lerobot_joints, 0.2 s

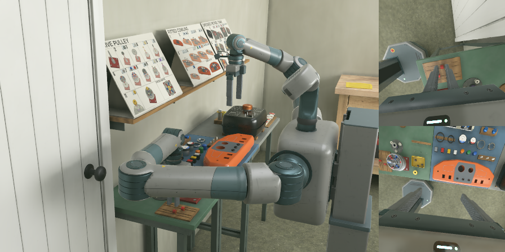R joints 149 63 -113 108 -56 111 -134, 432 -403 1155, 0 0 -100, 0 -100 0, 128. L joints 92 30 -88 118 -87 92 -5, 505 90 862, 0 0 -100, 100 -4 0, 21. Torso joints 579. Camera -115 1371 1632, 38 -87 -31, -92 -40 0
{"right_j1.pos": 148.9, "right_j2.pos": 62.9, "right_j3.pos": -112.9, "right_j4.pos": 108.1, "right_j5.pos": -55.7, "right_j6.pos": 110.7, "right_j7.pos": -133.6, "right_grip.pos": 100, "left_j1.pos": 92.2, "left_j2.pos": 30.1, "left_j3.pos": -88.1, "left_j4.pos": 118.0, "left_j5.pos": -87.2, "left_j6.pos": 91.7, "left_j7.pos": -4.6, "left_grip.pos": 16, "t1.pos": 579.2}

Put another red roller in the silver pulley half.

{"right_j1.pos": 148.9, "right_j2.pos": 62.9, "right_j3.pos": -112.8, "right_j4.pos": 108.2, "right_j5.pos": -55.7, "right_j6.pos": 110.7, "right_j7.pos": -133.6, "right_grip.pos": 100, "left_j1.pos": 91.7, "left_j2.pos": 31.3, "left_j3.pos": -89.8, "left_j4.pos": 118.9, "left_j5.pos": -88.5, "left_j6.pos": 90.1, "left_j7.pos": -2.2, "left_grip.pos": 16, "t1.pos": 579.5}
